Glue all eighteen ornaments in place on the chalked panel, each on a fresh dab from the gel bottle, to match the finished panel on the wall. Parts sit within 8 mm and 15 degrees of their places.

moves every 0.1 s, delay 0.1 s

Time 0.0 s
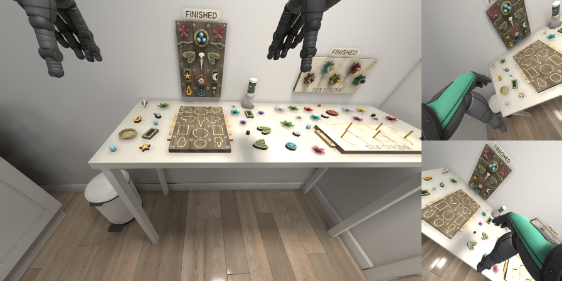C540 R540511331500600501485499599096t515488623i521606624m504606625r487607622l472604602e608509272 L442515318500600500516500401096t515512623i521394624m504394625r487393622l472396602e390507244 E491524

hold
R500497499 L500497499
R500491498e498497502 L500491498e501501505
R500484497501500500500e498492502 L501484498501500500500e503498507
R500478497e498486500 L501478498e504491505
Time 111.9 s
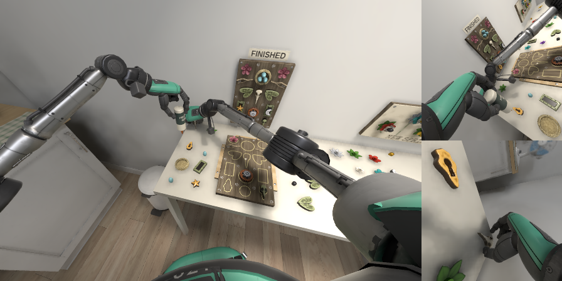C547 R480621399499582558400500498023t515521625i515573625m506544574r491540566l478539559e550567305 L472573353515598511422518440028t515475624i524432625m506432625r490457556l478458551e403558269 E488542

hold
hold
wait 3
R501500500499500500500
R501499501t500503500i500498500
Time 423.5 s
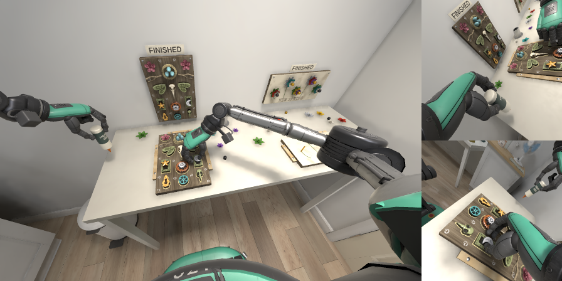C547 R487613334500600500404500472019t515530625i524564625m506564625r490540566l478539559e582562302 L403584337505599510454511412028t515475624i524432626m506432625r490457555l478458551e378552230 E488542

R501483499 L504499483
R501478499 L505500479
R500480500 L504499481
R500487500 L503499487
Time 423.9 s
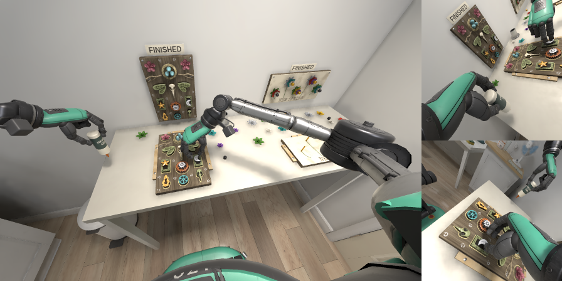C547 R487605334500600500404500472019t515530625i524564625m506564625r490540566l478539559e583558304 L405584329505599510454511412028t515475624i524432626m506432625r490457555l478458551e376548222 E488542

L501500494
L500500499
hold
R500499500
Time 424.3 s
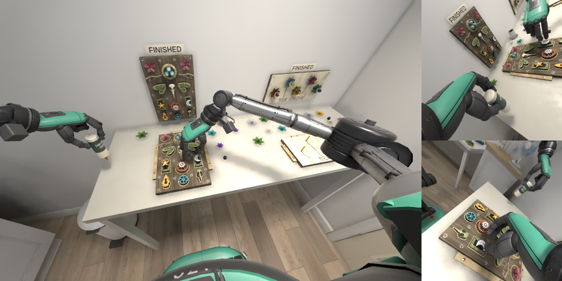C547 R487603334500600500404500472019t515530625i524564625m506564625r490540566l478539559e583558304 L405584327505599510454511412028t515475624i524432626m506432625r490457555l478458551e375547220 E488542

B500499499
B501495490
B501486473
B501477456
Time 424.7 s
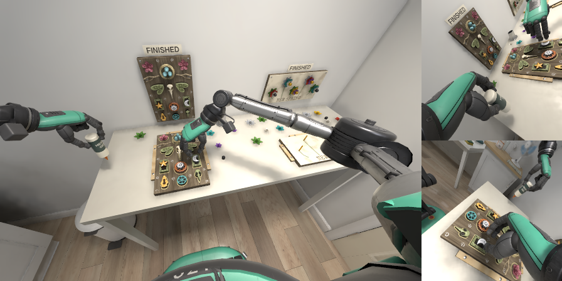C547 R487603335500600500404500472019t515530625i524564625m506564625r490540566l478539559e582558305 L405584327506599510454512412028t515475624i524432626m506432625r490457555l478458551e376547219 E488542

B502470444
B502468440
B502470443
B502476454
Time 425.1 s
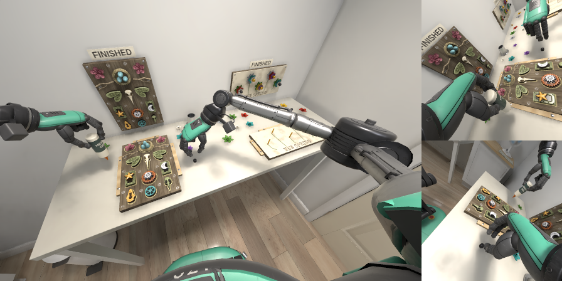C547 R487603334499600500404499472019t515530625i524564625m506564625r490540566l478539559e578557304 L405584327505599510454511412028t515475624i524432626m506432625r490457555l478458551e373547216 E488542

B501485470
B500495488
hold
hold
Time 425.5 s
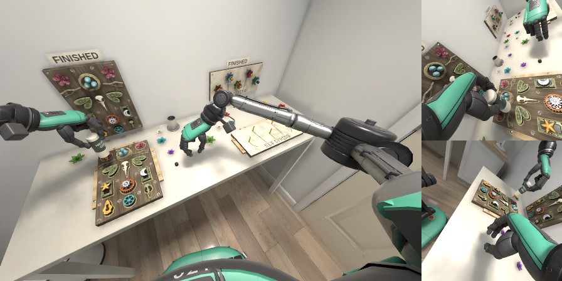C547 R487603334499600500404499472019t515530625i524564625m506564625r490540566l478539559e582558303 L405584327505599510454511412028t515475624i524432626m506432625r490457555l478458551e375547220 E488542

hold
hold
hold
hold
